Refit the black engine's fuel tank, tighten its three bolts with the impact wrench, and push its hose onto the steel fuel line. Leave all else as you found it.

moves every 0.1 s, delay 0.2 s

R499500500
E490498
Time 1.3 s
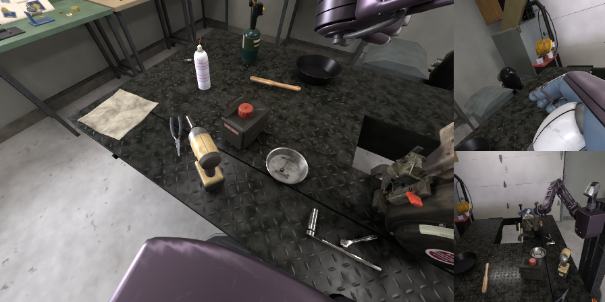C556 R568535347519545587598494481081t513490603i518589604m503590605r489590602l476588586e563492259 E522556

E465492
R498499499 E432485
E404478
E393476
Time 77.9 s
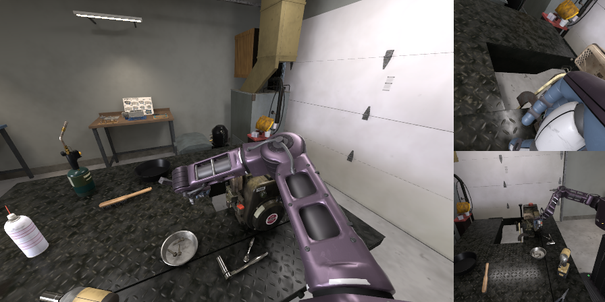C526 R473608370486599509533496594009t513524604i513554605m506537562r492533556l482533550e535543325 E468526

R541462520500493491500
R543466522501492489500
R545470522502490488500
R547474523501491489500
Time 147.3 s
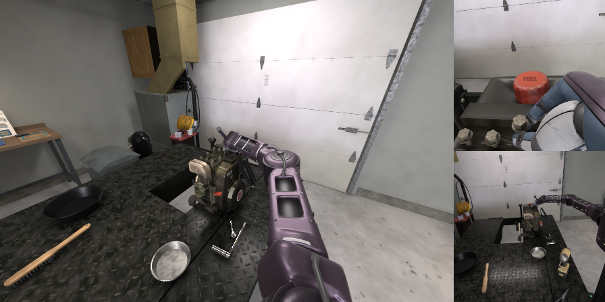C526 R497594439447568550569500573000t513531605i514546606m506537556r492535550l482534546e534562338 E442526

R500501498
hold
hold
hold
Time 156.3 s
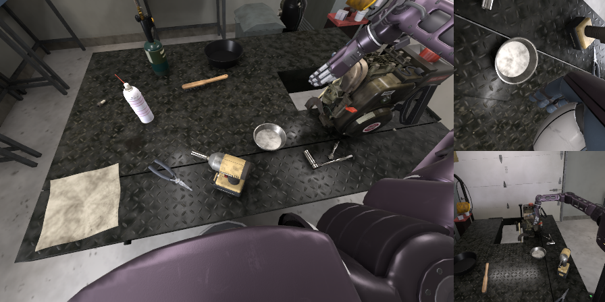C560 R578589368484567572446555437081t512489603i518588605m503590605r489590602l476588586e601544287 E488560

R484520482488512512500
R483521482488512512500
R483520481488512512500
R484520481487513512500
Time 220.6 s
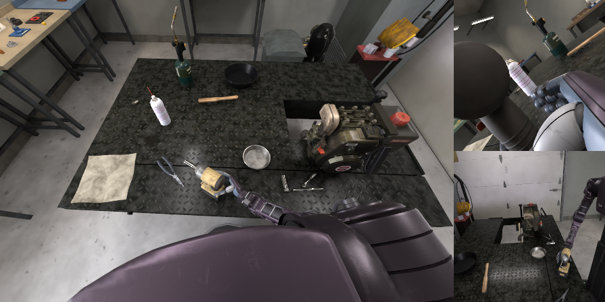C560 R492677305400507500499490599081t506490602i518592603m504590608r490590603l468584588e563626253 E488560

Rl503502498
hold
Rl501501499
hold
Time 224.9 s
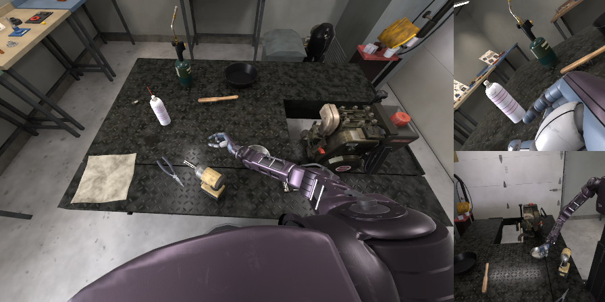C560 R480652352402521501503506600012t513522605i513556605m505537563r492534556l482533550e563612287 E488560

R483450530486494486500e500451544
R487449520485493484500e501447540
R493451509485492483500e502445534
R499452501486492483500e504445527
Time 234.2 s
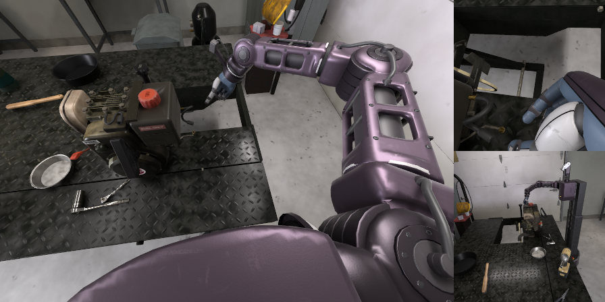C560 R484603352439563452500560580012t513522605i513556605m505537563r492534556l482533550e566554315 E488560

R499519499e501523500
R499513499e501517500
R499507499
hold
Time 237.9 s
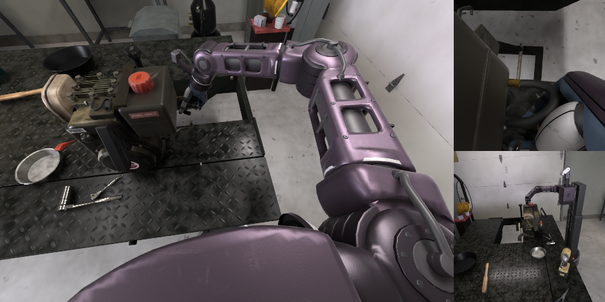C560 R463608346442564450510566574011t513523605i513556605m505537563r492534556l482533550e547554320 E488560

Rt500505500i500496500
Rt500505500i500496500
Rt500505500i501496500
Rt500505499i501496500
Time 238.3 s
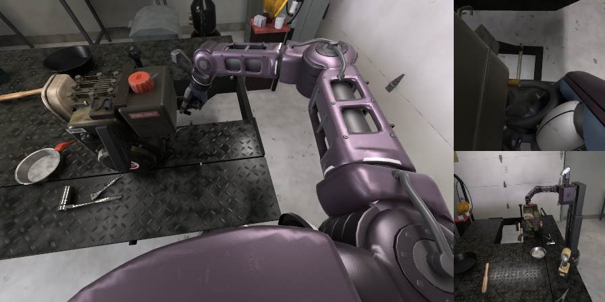C560 R463608346442564450510566574001t513530605i513551605m505537563r492534556l482533550e547554320 E488560

Rt500506499i501495500
Rt499502500i500494500
Rt499502499i500493499
Ri501491498
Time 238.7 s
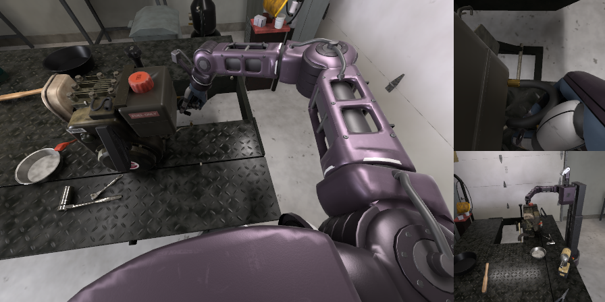C560 R463608346442564450510566574000t513531605i514549606m505537563r492534556l482533550e547554320 E488560

Ri502491498
Rt500510497m500500499r500500499l500500499
Rt501520493i503484493m500500497r500500498l501500498
Rt501523492i503481492r500500497
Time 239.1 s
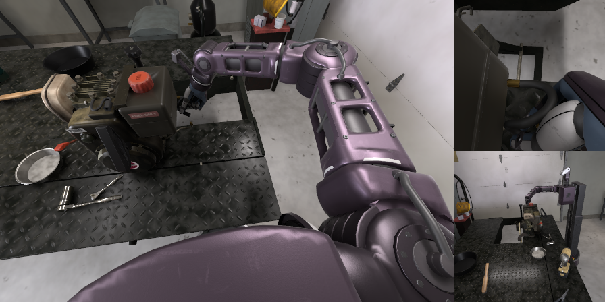C560 R463608346442564450510566574000t514528606i514545606m505537563r492534556l482533550e547554320 E488560

Rt501522492m500500497l501500498
Rm500500497r500500498l501500498
Rr500500498l500500498
Rt501522492m500500497r500500498l500500498
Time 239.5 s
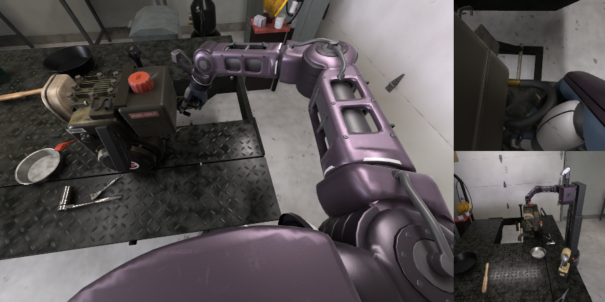C560 R463608346442564450510566574000t513529606i514546606m505537559r492534553l483533548e547554320 E488560

Rr500500498l500500498
Rm500500497r500500498
Rr500500498l500501498
R500500499m500500498r500501498
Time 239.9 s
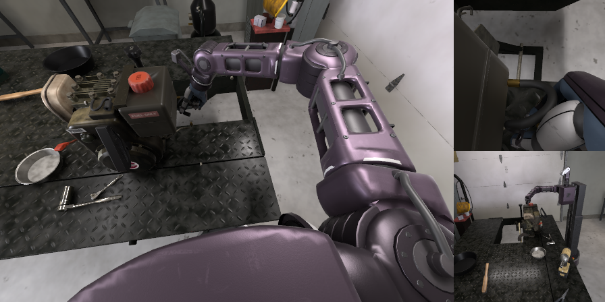C560 R463608346442564450510566574000t513529606i514546606m505537556r492533551l482533546e547554320 E488560

Rm500501498
R501500499500500502500r500501499l500501499e504498500
R502501499501501505500
R504502499502501511500r499501499
R504503499502501515500
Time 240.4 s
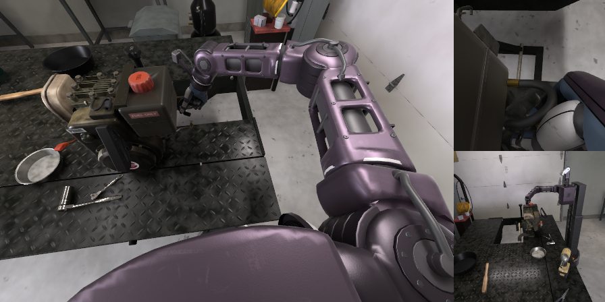C560 R463608346441564450509567574000t513530606i514546606m505538553r492534548l482534544e547554320 E488560

R505504499503500518500
R505505499503500520500r500501499
R504505498503501521500
R504505498503501521500
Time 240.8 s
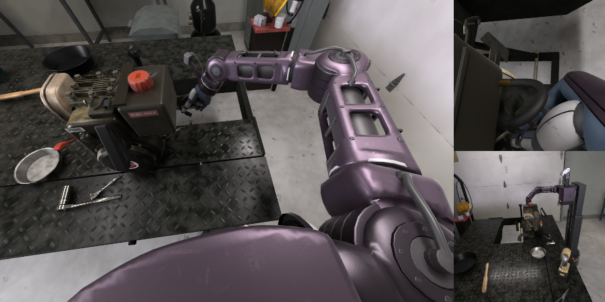C560 R465608346429552452496565576000t513530606i514546606m505538553r491535548l482535543e558561318 E488560

R503504499503501520500
R503505499503501520500t502526489i505477489
R502505499503501520500t501524490i504478490
R502505499503501521500t502525489i505477489
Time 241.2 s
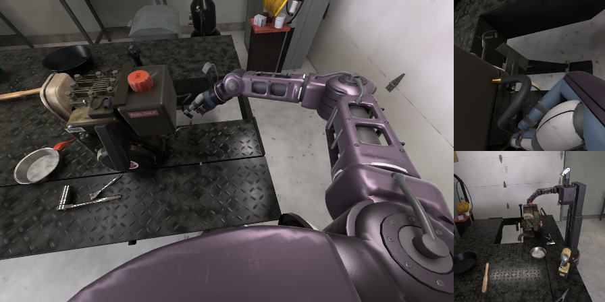C560 R466609346417532455480558579000t513530606i514546606m505538553r491536547l482535543e565572313 E488560

R501505499503501521500t502529487i505473486
R501505499503501520500t503532485i506470484
R501505499503501520500t504535482i507468481
R501505499503501521500t504537480i508465478
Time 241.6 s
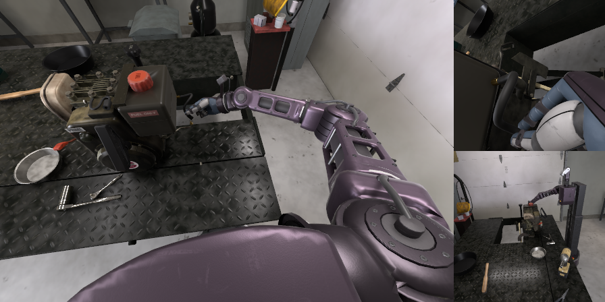C560 R466610346411513456467550580000t513530606i514546606m505538553r491536547l482535543e567585308 E488560

R501506499503501521500t504539478i508464476
R500505499504501521500
R500505499504501519500
R500505499503501518500
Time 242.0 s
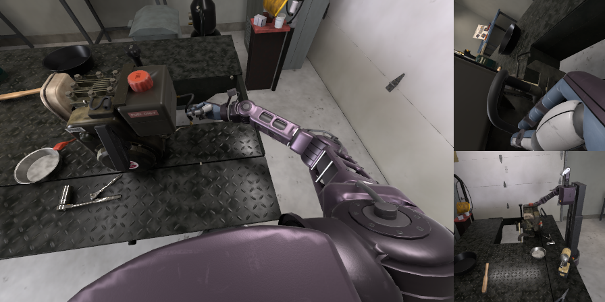C560 R467612346410490457457536582000t513530606i514546606m505538553r491536547l482535543e563602298 E488560

R500505499502500513500
R500505498501500509500
R500503499
Ri508463476
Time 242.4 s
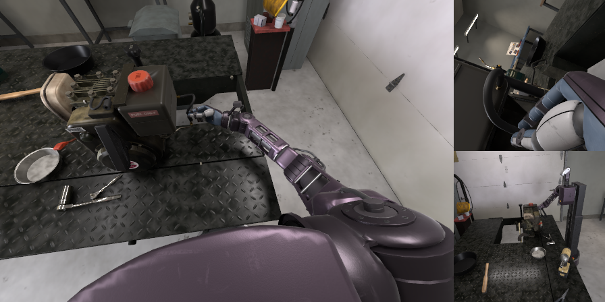C560 R468613346414471457451522584000t513530606i514546606m505538553r491536547l482535543e553613290 E488560

R499500499
hold
hold
R499500500502500503500
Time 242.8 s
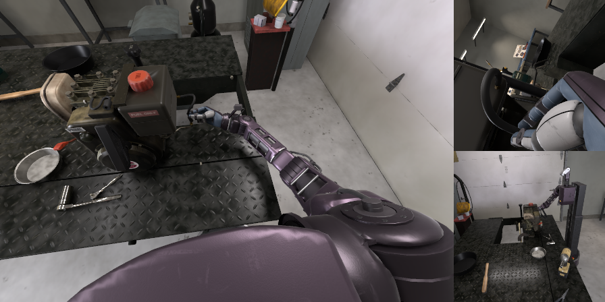C560 R468614346415468457450520584000t513530606i514546606m505538553r491536547l482535543e551614289 E488560

R498501501505500505500
R498502501506499507500
R498502500507499508500
R499501500507500508500
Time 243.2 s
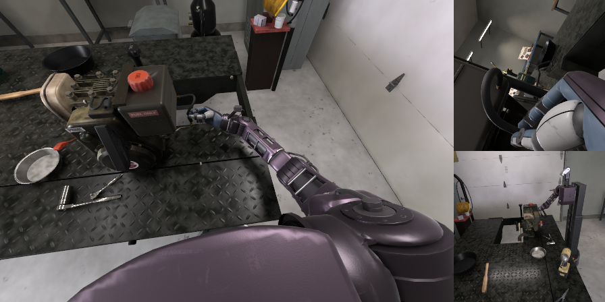C560 R467614347417467456449515585000t513530606i514546606m505538553r491536547l482535543e549614289 E488560

R498501500506500508500
R498501500505499507500
R498502500505499506500
R498502499504500504500
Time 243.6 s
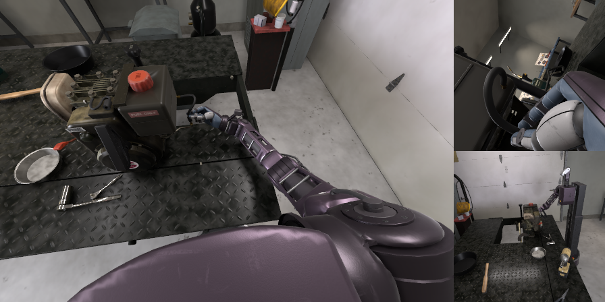C560 R467615347421462452447502585000t513530606i514546606m505538553r491536547l482535543e542615290 E488560

R499503499
R500504499
R500504499
hold
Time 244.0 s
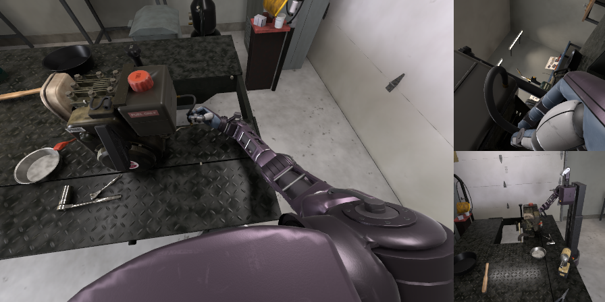C560 R467616347423460450447496585000t513530606i514546606m505538553r491536547l482535543e538614291 E488560

R499502499
hold
hold
R500500499
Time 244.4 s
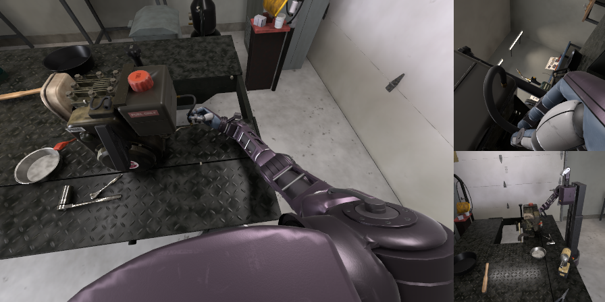C560 R467616347423460450447496585000t514530606i514546606m505538553r491536547l482535543e537614292 E488560

R500499499
R501499498
hold
hold
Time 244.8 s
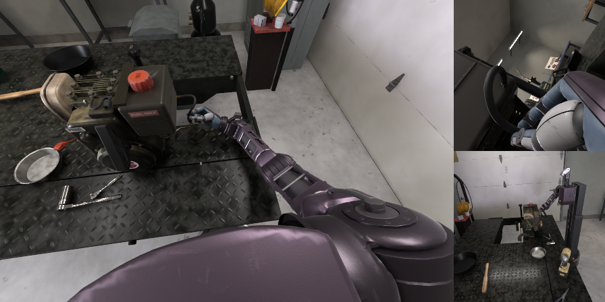C560 R467616347423460450447496585000t513530606i514546606m505538553r491536547l482535543e537614291 E488560

R500502499
R500503499
R499503499
hold
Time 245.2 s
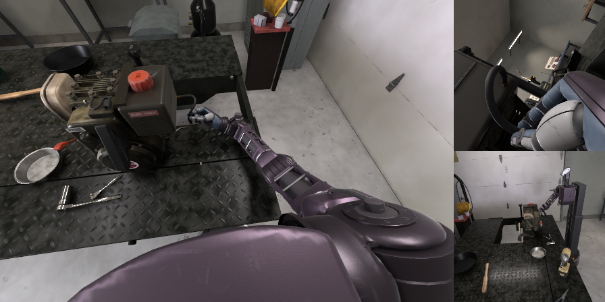C560 R468616347423460450447496585000t513530606i514546606m505538553r491536547l482535543e538614291 E488560

hold
hold
R499502500
hold
R499503500
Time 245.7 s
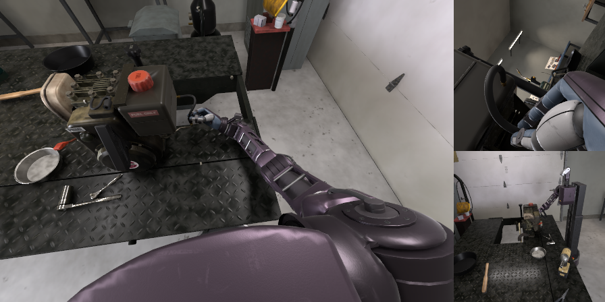C560 R468616347423460450447496585000t513530606i514546606m505538553r491536547l482535543e537614291 E488560

R500504500500500499500
R500505500500500497500
R500506500500500496500
R499508500500500496500
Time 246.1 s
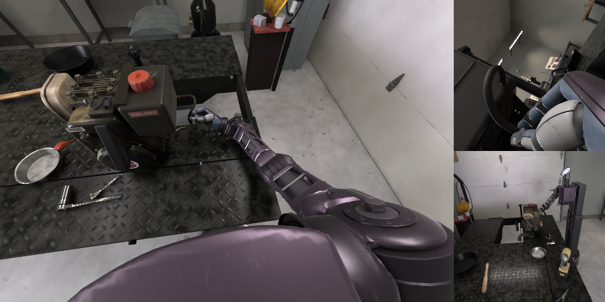C560 R468617347423460450447496585000t514530606i514546606m505538553r491536547l482535543e537614292 E488560

R500509500500500496500
R500510500500500496500
R500511500500500495500
R500512500500500495500
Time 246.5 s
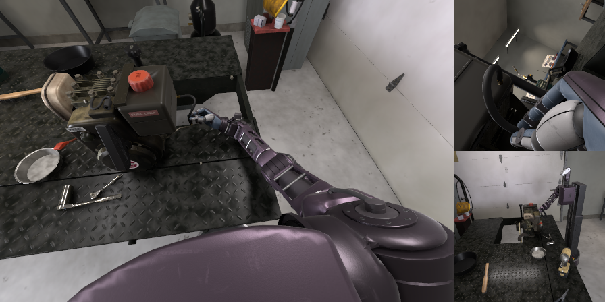C560 R467618347422463450447498585000t514530606i514546606m505538553r491536547l482535543e538614292 E488560

R500513500500500495500
R500514500499500495500
R500515500499500495500
R500513500
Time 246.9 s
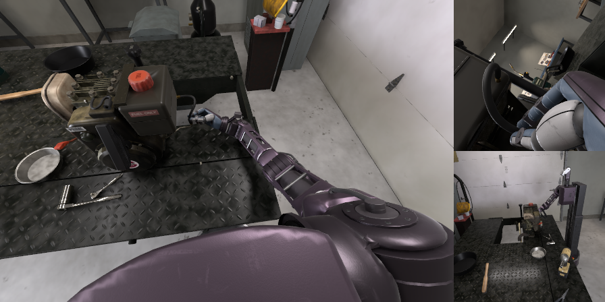C560 R467618347421466450447499585000t514530606i515546606m505538553r491536547l482535543e539614293 E488560

R500514500500500496500
R499514500500500496500
Rt504539478
R499514499
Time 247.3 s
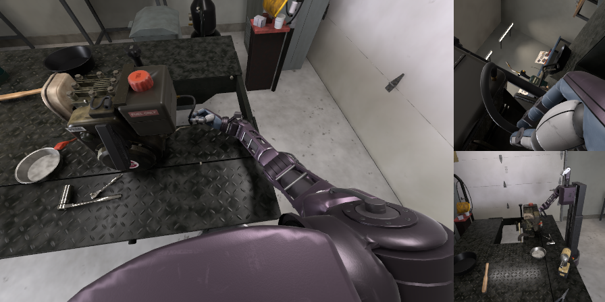C560 R467619348420468450447500585000t514530606i515546606m505538553r491536547l482535543e539613293 E488560

hold
hold
R499510500499500499500
R499506500499500502500
R499502500
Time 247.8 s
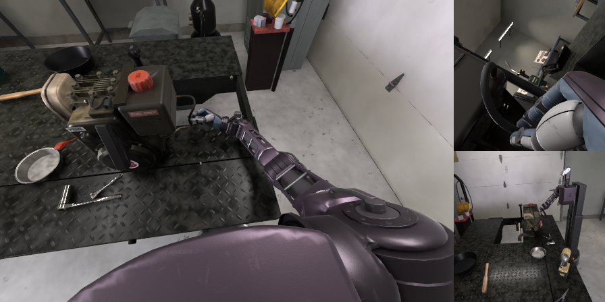C560 R467619348420469449447500585000t514531606i515546606m505538553r491536547l482535543e539613293 E488560

R499498499499500501500
R499497499
R499497499
hold
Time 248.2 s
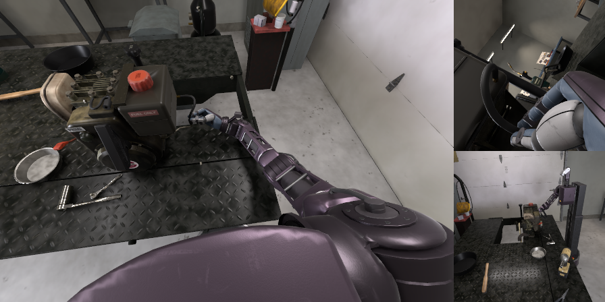C560 R468618347421466450447500585000t514531606i514546606m505538553r491536547l482535543e539614291 E488560

R499498499
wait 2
Rt503532484i506469483l500501499
R499498499t501524490i504477489m500500499r500501499
R499497499t501522492i504479491
Rt501523491i504477490
Rt501522491i504479491
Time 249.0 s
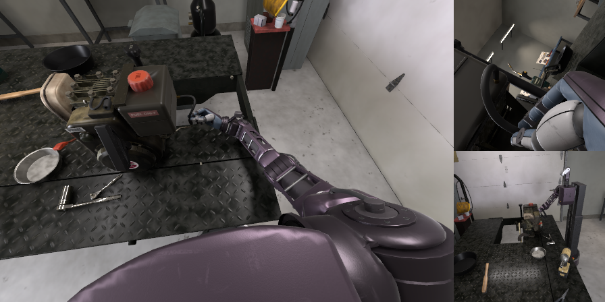C560 R468618347421466450447500584000t513530606i514546606m505538552r492536546l482536542e540614291 E488560

Rm500500501
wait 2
Rt501519493i503482493m500500501r500499501l500499501
Rt500505497i501497498m500499504l501498502
Rt499489499i499513500m500499507r500497505l501497505
Rt499484499i498519499m500501506r500498508l501498507
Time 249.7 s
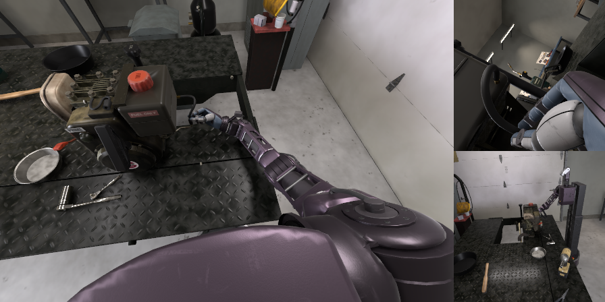C560 R468618347420466450447500585000t513530606i514546606m505538553r492536546l482536542e540614291 E488560

R500500499t501482499i498519499m500500502
Rt501490499i500510499m500500502
Rt500497500i500503500m500499503
Rr500500501
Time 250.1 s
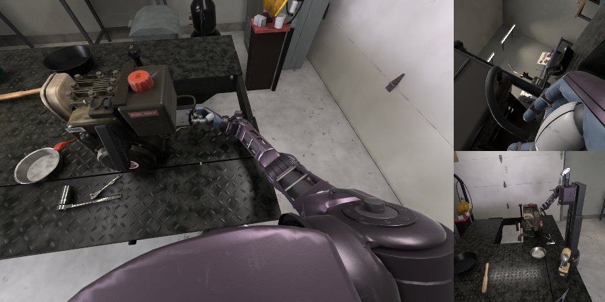C560 R468617347421466450447500585021t512516605i513563606m505537559r492534554l482532549e540614291 E488560

hold
hold
R500500499
hold
R503499501
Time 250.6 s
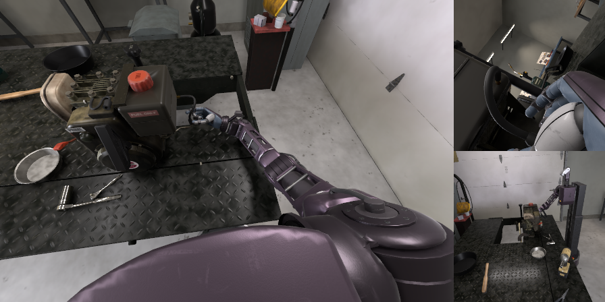C560 R468617347421466450447500585026t512513605i513566606m505536562r492534556l482533550e540614291 E488560

R507499504
R513498508
R519497512
R525494515501500499500
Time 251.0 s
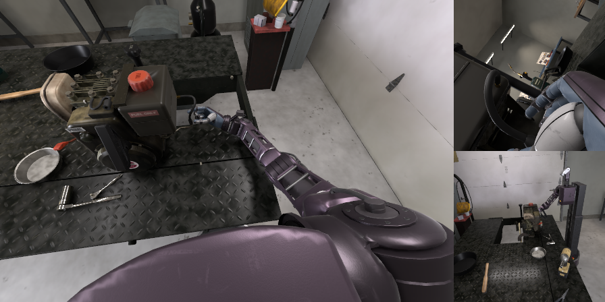C560 R471617349420466450447500585026t512513605i513566606m505536562r492534556l482533550e541613292 E488560

R528491517501500498500
R530485517501500495500
R530476516500500491500
R531470515500500487500
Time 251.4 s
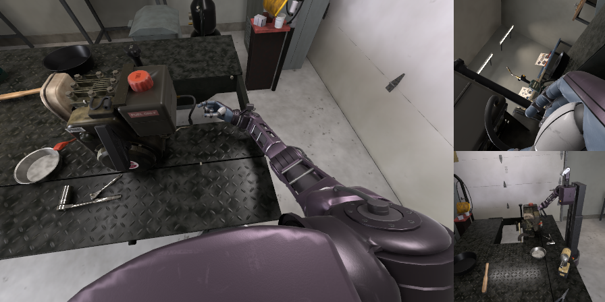C560 R480615354420467450447501585026t512513605i513566606m505536562r492534556l482533550e544610295 E488560

R530467514501500486500
R525471512501500488500e532477509
R519477509501500491500
R511486505500500494500
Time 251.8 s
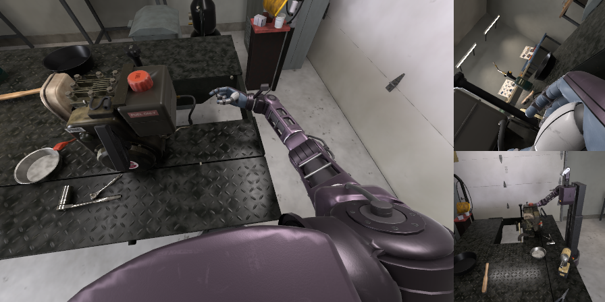C560 R492603361415483450448509585025t512513605i513566606m505536562r492534556l482533550e559602299 E488560

R505493502
hold
hold
hold
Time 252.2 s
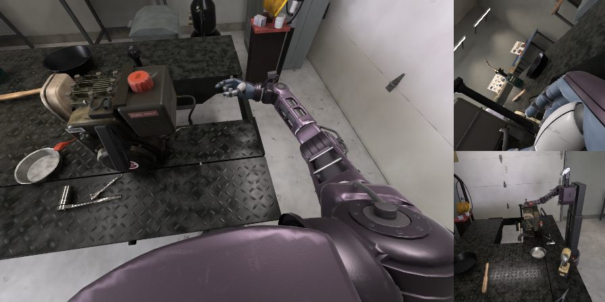C560 R496600363415487450448512585025t512513605i513566606m505536562r492534556l482533550e563599300 E488560

hold
hold
R499501498
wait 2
R499499499
hold
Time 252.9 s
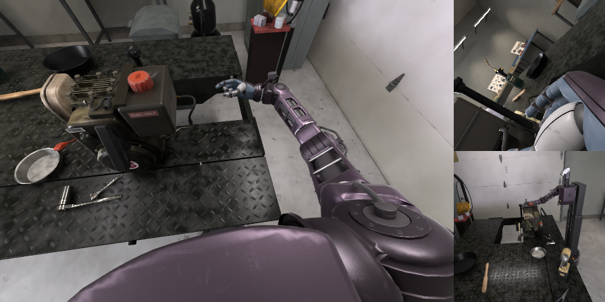C560 R496600363415487450448512585025t512513605i513566606m505536562r492534556l482533550e563599300 E488560

hold
E508500
E531500
E565500
E598500
E622500
E630500
